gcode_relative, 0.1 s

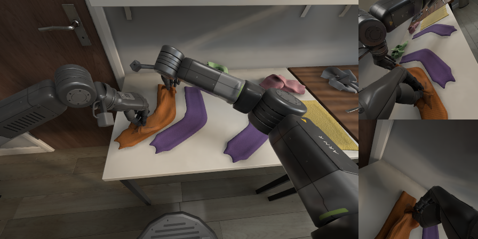R 662 -9 66, 12 -1 -99, 99 -8 13, 0, tips 16 35 124, 21 49 125, 4 47 125, -12 47 122, -28 49 109. L 471 93 66, 0 0 -100, -52 85 0, 0, tips 14 -40 125, 22 -51 126, 4 -50 125, -12 -47 122, -27 -49 109. Base. Head -5 42. Camera 164 -6 467, 61 -7 -79, -9 -100 2

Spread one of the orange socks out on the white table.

T1 G91 G1 X0.9 Y3.3 Z-6.9 A0.1 B1.3 C0.0 S0.0
T2 G91 G1 X1.5 Y3.8 Z-7.8
